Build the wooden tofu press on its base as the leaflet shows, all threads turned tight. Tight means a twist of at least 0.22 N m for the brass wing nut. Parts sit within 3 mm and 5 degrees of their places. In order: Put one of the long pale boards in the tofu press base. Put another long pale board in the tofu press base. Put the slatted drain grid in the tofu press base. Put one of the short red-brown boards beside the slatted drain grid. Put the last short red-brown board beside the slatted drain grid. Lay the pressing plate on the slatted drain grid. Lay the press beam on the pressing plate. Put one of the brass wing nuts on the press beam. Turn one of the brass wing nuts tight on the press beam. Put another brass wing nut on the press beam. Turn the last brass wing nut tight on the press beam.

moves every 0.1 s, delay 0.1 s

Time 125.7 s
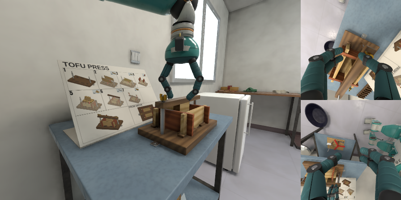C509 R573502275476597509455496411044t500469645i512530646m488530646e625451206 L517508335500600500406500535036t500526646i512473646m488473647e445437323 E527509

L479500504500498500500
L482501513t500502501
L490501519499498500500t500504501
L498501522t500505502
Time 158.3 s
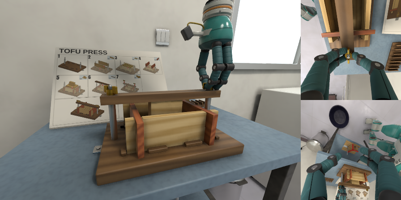C514 R583500251479597515430497428044t500469645i512530646m488530646e612448169 L535509330500600500486500599011t500511646i512483646m488482647e462438338 E544514

Lt500470480i500525488m500527488
Lt500462470i500533482m500534482
L500500499500503500500
L500499499500519500500t500463471
L500499499500536500500
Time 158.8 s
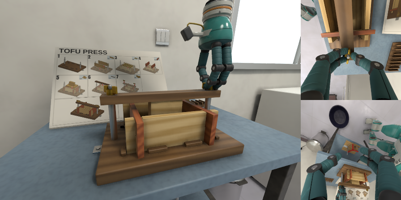C514 R583500251479597515430497428044t500469645i512530646m488530646e612448169 L535509330500600500487500599004t500508644i512488645m488485646e462438338 E544514

L500499499500543501500
L499499499501545501500e501503501
L498499499501546500500
L497499499500546500500
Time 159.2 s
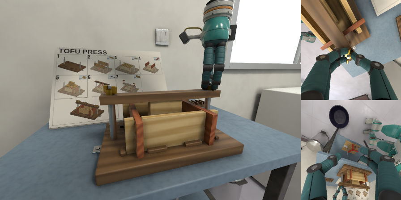C514 R583500251479597515430497428044t500469645i512530646m488530646e612448169 L535509329500600500543500590004t500508644i512488645m488485646e462440339 E544514

L497499499500546501500
L496499500501546501500e500503501
L495499500501546501500e498502501
L495499501501546501500e498502501
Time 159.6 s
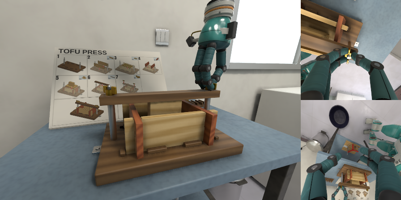C514 R583500251479597515430496428044t500469645i512530646m488530646e612448169 L536509329501600499590500545004t500508644i512488645m488486646e462442340 E544514

L494499502501546501500e498502501
L494499504501546500500m500527485
L495499506501546500500i500534481m500521488
L495500506501543501500i500536480m500518490
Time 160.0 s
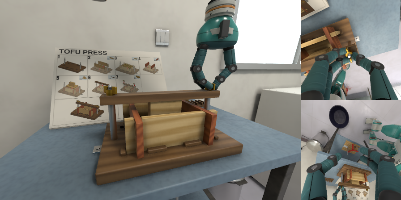C514 R583500251479597516430497428044t500469645i512530646m488530646e612448169 L536509328500600499598499480004t500509644i512484646m488493644e462444341 E544514

L496500507501527501500t500461470i500534482m500522486
L496500508501511500500
hold
hold
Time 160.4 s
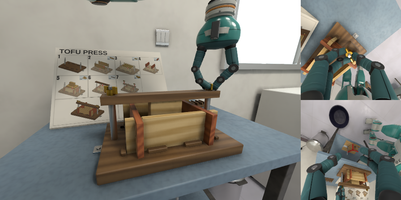C514 R583500251479597516430497428044t500469645i512530646m488530646e612449169 L536509328500600499582499443004t500510645i512484646m488495643e462445341 E544514

L497500508501513501500
L497500508501523501500
L497500508501518500500
hold
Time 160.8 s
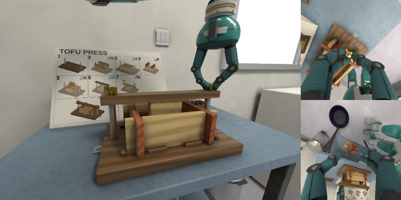C514 R583500251479597516430497428044t500469645i512530646m488530646e612449169 L536509327500600499572500431004t500510645i512484646m488495643e462446341 E544514

hold
Lt500468479i500527487m500515491
Lt500488495i500510497m500505498
Lt500501500i500499500m500499500
Lt500501499i500498500m500497500
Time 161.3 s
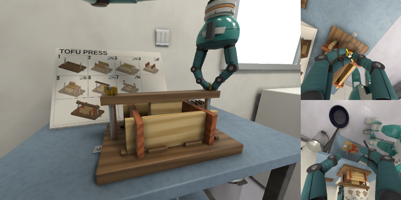C514 R583500251479597516430497428044t500469645i512530646m488530646e612449169 L535509328500600500568500427004t500512645i512484646m488496643e462446342 E544514

Lt500501499i500496500m500494501
Lt500501499i500495500m500492502
Lt500507499i500492500m500480505
Lt500509499i500496500m500474506
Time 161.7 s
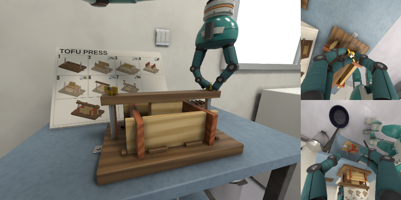C514 R583500251479597516430497428044t500469645i512530646m488530646e612449169 L535509328500600500568500426011t500517646i512481646m488498640e462446341 E544514

Lt500508500i500499500m500471507
Lt500503500m500490502
Lt500500501m500500501
Lm500505500
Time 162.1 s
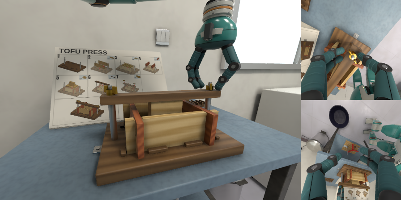C514 R583500251479597515430497428044t500469645i512530646m488530646e612448169 L535509329500600500568500426033t500525645i512477646m488473647e461446341 E544514

hold
Lt500499500
hold
L500497500
L499484500
